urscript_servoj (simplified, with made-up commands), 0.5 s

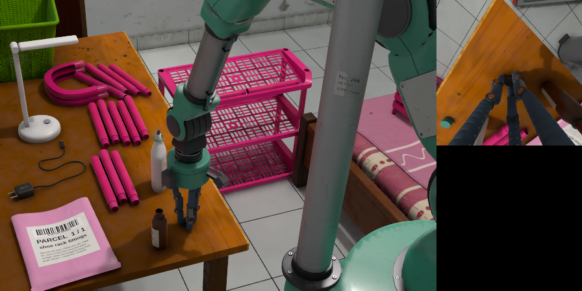R joints -61 42 42 75 0 21 -67, 360 600 18, 0 -1 -100, -78 -62 1, 22. Torso joints 167. Camera -724 90 1131, 75 30 -59, 40 -91 4
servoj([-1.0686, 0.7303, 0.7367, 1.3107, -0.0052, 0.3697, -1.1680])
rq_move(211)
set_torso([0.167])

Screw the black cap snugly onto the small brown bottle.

servoj([-1.0822, 0.5771, 0.7180, 1.4120, 0.0026, 0.4333, -1.9633])
rq_move(232)
